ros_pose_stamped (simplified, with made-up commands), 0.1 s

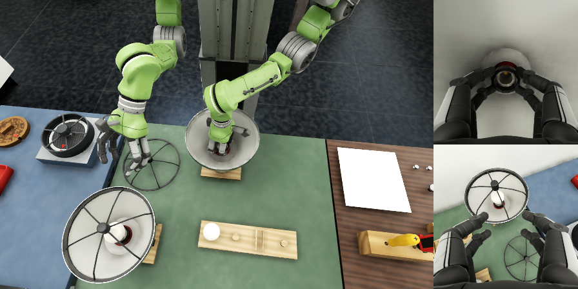R 479 -245 340, 62 -25 -74, -38 -93 0, 57, tips 18 -37 146, 18 36 147, -18 36 147, -18 -36 147. L 302 -1 167, 0 1 -100, 96 -26 0, 32, tips 20 24 145, 18 -25 146, -18 -25 146, -18 24 146. Base. Camera 697 40 890, -48 -7 -88, -12 99 -2
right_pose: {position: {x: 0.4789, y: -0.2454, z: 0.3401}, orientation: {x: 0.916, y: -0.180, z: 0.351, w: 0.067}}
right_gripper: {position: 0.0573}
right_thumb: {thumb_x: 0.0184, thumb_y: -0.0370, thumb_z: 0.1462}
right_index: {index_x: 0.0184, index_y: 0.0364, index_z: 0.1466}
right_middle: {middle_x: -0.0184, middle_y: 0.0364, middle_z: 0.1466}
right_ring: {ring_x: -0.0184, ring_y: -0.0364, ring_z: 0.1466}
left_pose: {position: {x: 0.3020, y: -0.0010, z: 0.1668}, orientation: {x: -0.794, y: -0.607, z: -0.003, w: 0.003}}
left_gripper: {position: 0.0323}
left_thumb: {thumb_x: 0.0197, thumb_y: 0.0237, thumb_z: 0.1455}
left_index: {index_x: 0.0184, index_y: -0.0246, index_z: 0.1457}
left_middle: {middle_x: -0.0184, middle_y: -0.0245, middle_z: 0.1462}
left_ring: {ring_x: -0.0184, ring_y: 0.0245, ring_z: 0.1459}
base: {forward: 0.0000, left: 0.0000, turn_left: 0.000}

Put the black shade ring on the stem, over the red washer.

right_pose: {position: {x: 0.4787, y: -0.2454, z: 0.3402}, orientation: {x: 0.917, y: -0.180, z: 0.351, w: 0.067}}
right_gripper: {position: 0.0580}
right_thumb: {thumb_x: 0.0184, thumb_y: -0.0378, thumb_z: 0.1464}
right_index: {index_x: 0.0184, index_y: 0.0367, index_z: 0.1467}
right_middle: {middle_x: -0.0184, middle_y: 0.0367, middle_z: 0.1467}
right_ring: {ring_x: -0.0184, ring_y: -0.0367, ring_z: 0.1467}
left_pose: {position: {x: 0.3016, y: -0.0007, z: 0.1677}, orientation: {x: -0.912, y: -0.410, z: -0.003, w: 0.001}}
left_gripper: {position: 0.0173}
left_thumb: {thumb_x: 0.0177, thumb_y: 0.0066, thumb_z: 0.1395}
left_index: {index_x: 0.0194, index_y: 0.0014, index_z: 0.1347}
left_middle: {middle_x: -0.0174, middle_y: 0.0025, middle_z: 0.1352}
left_ring: {ring_x: -0.0174, ring_y: -0.0025, ring_z: 0.1349}
base: {forward: 0.0002, left: -0.0001, turn_left: 0.000}
